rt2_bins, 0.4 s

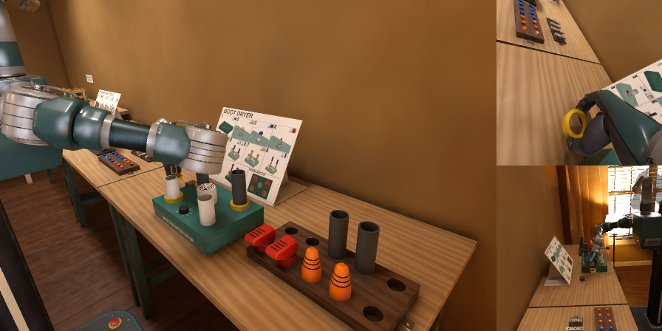R 432 39 73, -1 2 -100, 70 71 0, 52, tips 15 13 124, 24 79 125, 6 80 125, -10 40 62, -21 40 56. Base. Camera 0 -892 498, 60 71 -37, 75 -66 -5

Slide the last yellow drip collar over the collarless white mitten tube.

0 120 94 185 127 128 142 157 128 128 128 128 128 128 128 128 128 128 128 126 128 129 126 128 128 128
